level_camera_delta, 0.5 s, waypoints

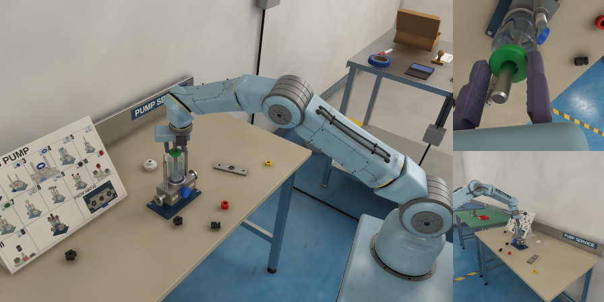R -103 750 1023, -3 97 23, 99 0 14, 37. Base. Camera 1752, 3 59 80, 100 -5 0

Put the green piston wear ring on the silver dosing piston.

R500520500500500501491 B500500500
